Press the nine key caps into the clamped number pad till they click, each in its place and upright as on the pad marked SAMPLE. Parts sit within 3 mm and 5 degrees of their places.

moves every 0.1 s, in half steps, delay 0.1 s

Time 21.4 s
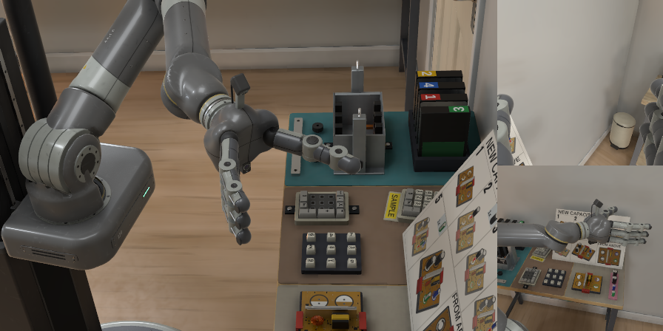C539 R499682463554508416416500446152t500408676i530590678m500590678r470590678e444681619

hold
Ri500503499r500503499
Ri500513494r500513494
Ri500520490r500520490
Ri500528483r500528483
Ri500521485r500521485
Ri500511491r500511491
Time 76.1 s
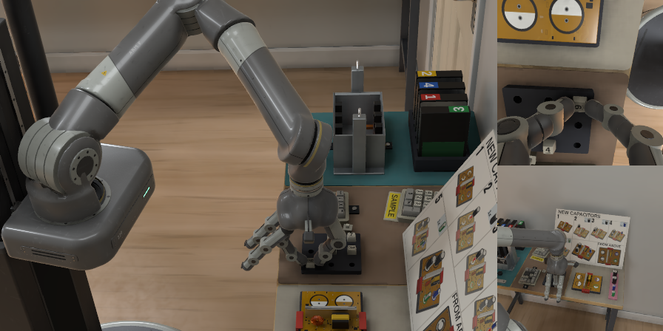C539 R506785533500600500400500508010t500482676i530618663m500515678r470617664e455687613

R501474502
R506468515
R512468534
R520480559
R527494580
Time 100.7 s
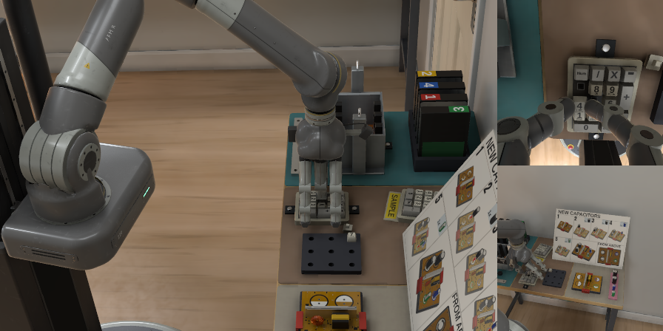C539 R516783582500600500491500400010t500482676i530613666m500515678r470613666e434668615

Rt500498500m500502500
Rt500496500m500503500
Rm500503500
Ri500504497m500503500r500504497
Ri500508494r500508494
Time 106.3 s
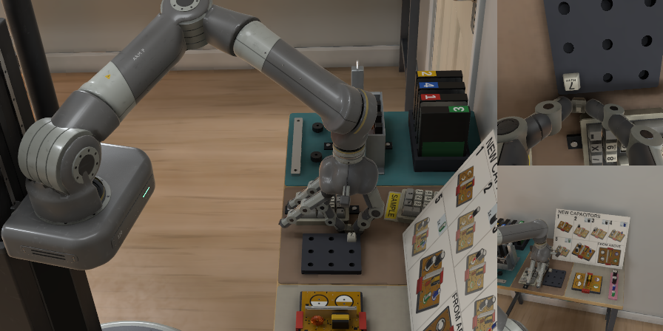C539 R527788558500600500402500522014t500478677i530625657m500516679r470621660e453700620

Rt500505499m500495499r500499501
R498500501i500496503
R498496501i500495504r500501499
R498494501
R500494500i500495503m500495498
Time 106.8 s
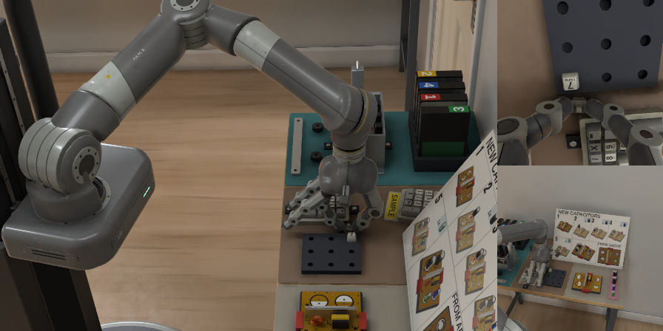C539 R527788558499600500402499522013t500479676i530618663m500516679r470619662e453699620

Rr500498501
Rr500497502
Rr500496503
hold
R500492500
R500480500
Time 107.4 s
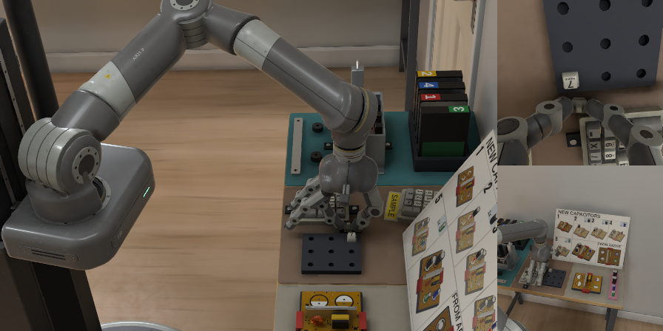C539 R527787558499600501402499522013t500479676i530613666m500516679r470614665e453699620

R497470499496500501500
R494466496492500501500
R492470490485498501500
R488482485476494505500
R483492483468492505500
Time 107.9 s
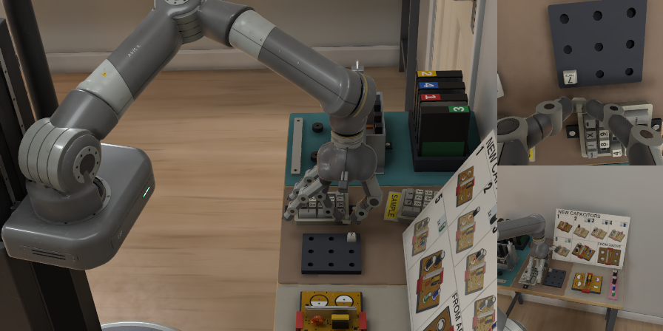C539 R526780557498600494402500522013t500479676i530613666m500516679r470614666e450696622

R480494480463492505500
R476496477459492504500
R478500474457492505500e459578540
R478502476457492505500e458586537
R476506477460492506500
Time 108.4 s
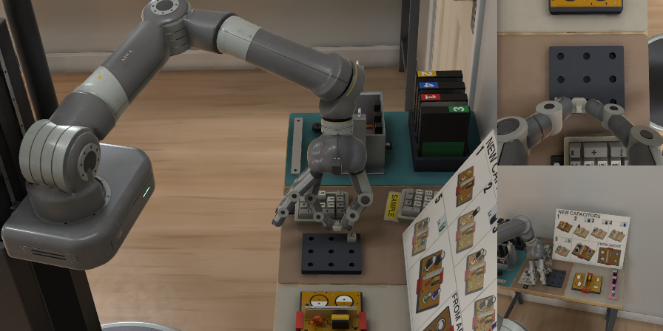C539 R520778550496592460401501514013t500479676i530613666m500516679r470614666e441711632

R476508475460490506500
R476512475457490505500
R478514476459492504500
R480512480465494504500
R485510482474494503500
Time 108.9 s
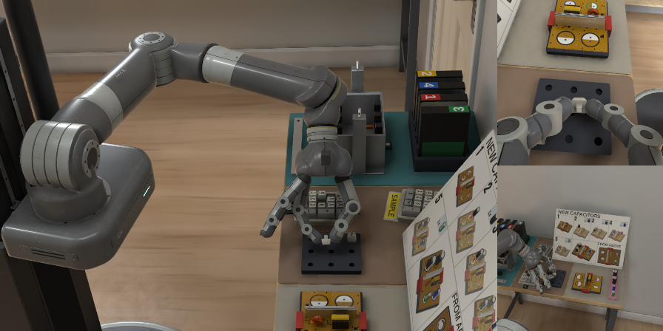C539 R514780543496572431400500505013t500479676i530613666m500516679r470614666e429735638

R489508487480496503500
R493512494488498502500
R499520496
R499522498
R500518500
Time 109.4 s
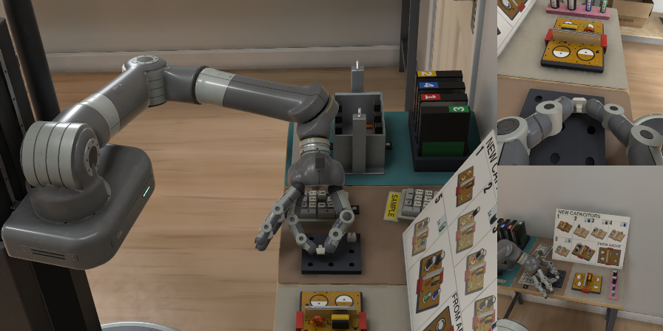C539 R511783540498557418400498502013t500479676i530613666m500516679r470614666e423747638

R501512502
hold
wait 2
Rt500502499m500497499
Rt500501500m500499500
Rt500498500m500502500
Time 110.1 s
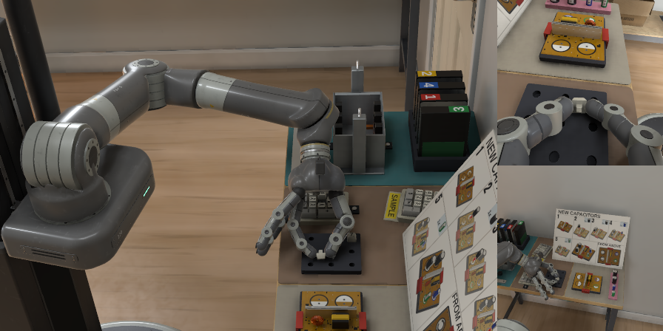C539 R511786540498557418400498502013t500479676i530613666m500516679r470614666e423749637

Rt500497500m500503500
Rt500495500m500504500
Rt500494500i500503498m500506500r500503498
Ri500507495m500504499r500507495
Rt500496499i500508494r500508494
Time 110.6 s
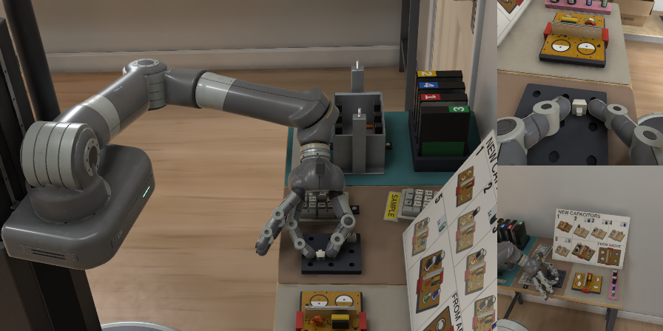C539 R511786540498557418400498502022t500476676i530613665m500521679r470615665e423749637

Ri500508494r500506495
Rt500499499r500504496
Rt500502500i500504497
Rt500503500r500503497
Rr500505496
